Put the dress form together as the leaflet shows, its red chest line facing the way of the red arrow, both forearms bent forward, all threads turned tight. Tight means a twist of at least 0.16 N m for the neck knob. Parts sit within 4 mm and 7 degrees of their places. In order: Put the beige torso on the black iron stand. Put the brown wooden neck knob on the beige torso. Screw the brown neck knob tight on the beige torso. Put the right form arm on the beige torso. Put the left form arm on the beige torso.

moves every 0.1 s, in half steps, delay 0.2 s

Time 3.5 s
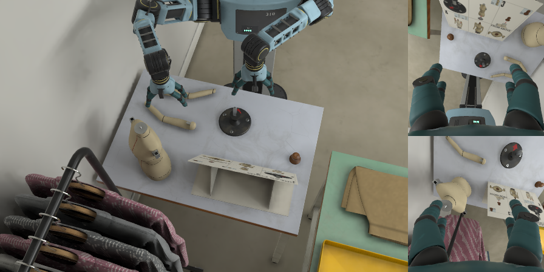C562 R439831459500600500600500498112t519434631i519566631m481566631r481434631e424798531 L516826465500600500400500502112t519566631i519434631m481434631r481566631e571787517

B501468501
B501475501
B501483500
B501491500
hold
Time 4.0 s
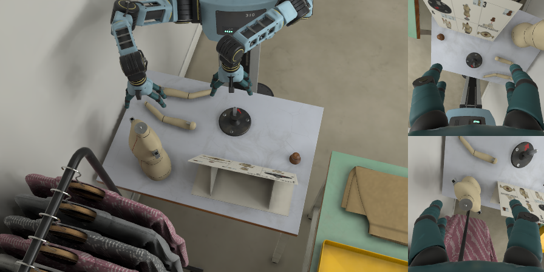C562 R424831458500600500600500498112t519434631i519566631m481566631r481434631e409798530 L500826465500600500400500502112t519566631i519434631m481434631r481566631e555787517

hold
hold
hold
hold
hold
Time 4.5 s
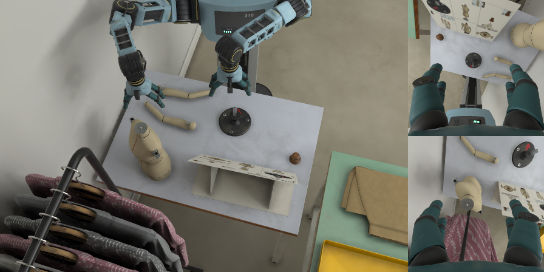C562 R424831458500600500600500498112t519434631i519566631m481566631r481434631e408799530 L501826464500600500400500502112t519566631i519434631m481434631r481566631e554787517

hold
hold
R502504500500472500500t500504500i500496500m500496500r500504500 L524522498500476500500t500495500i500505500m500505500r500495500
R498512496500442500500t500512500i500488500m500488500r500512500 L542546494500452500500t500488500i500512500m500512500r500488500
R494518494500422500500t500512500 L556564490500432500500t500488500i500512500m500512500r500488500e560492492
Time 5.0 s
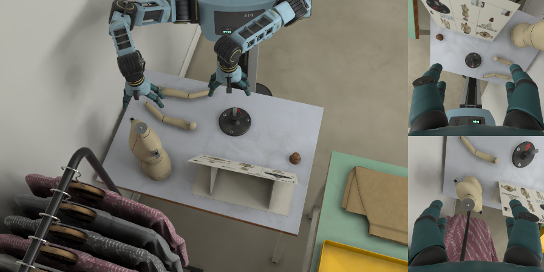C562 R424831458500600500600500502112t519435631i519565631m481565631r481435631e408799530 L501827464500600500400500498112t519565631i519435631m481435631r481565631e555787517

R496518492500416500500t500511500i500489500m500489500r500511500 L562568488500426502500t500489500i500511500m500511500r500489500e562496490
R496518494500416500500t500511500i500490500m500490500r500510500 L564568490500424500500t500489500i500511500m500511500r500489500e562504484
R496518494500416500500t500511500i500489500m500489500r500511500 L564568490500424500500t500489500i500511500m500511500r500489500e562510482
R494518494498416500500t500511500i500489500m500489500r500511500 L562568490500426500500t500489500i500511500m500511500r500489500e558516480
R494518494498416500500t500511500i500490500m500490500r500510500 L562570488500426500500t500489500i500511500m500511500r500489500e556522480
